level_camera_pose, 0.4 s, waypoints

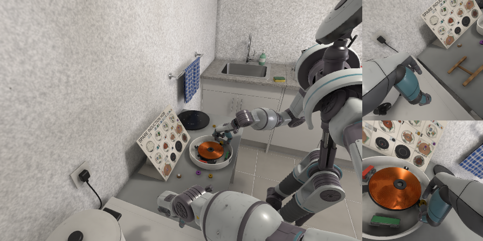R 233 868 1011, -2 100 -1, -79 -1 62, 11, tips 21 35 134, 26 77 136, 9 54 84. L -67 747 433, -1 100 0, 77 1 -63, 50, tips 21 -10 153, 21 -106 155, 8 -54 93. Base. Camera 1702, -2 56 83, 100 4 0
R558717503498600499421499562011t500500500i500500500m500500500 L483687358499600500577501437050t500500500i500500500m500500500 B500500500

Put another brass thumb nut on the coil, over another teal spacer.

R558717503498600499421499562018t502496499i499507499m500500508 L483687358499600500577501437049m500500499
